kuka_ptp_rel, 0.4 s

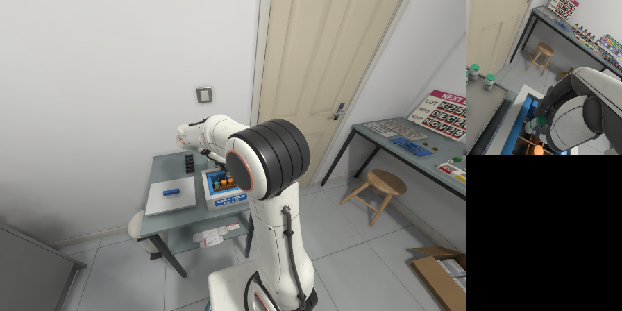R joints -19 15 105 -68 94 99, 565 16 137, 5 -7 -100, -5 -100 7, 11, tips 21 51 176, 34 83 178, 9 82 178, -15 61 79, -31 60 72. Torso joints 494. Base. Camera 23 135 709, 73 -20 -65, -26 -97 0

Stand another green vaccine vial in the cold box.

PTP_REL {A1 0.01, A2 2.63, A3 1.97, A4 1.15, A5 -4.59, A6 4.89}
GRIP(0.0)
